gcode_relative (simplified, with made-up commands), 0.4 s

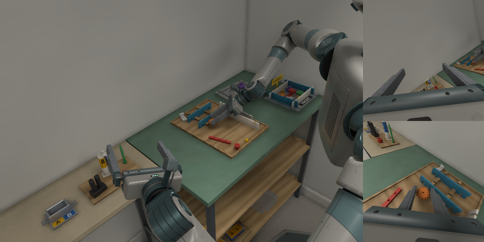R 522 -407 59, 76 7 -64, 10 -100 0, 46. L 652 225 413, 57 -82 -7, -79 -53 -30, 128. Base. Camera 375 741 901, 21 -78 -59, -98 -20 -9

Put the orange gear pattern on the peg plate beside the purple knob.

T1 G91 G1 X-16.6 Y-81.3 Z22.0 A-0.1 B0.2 C-5.6 S40.5
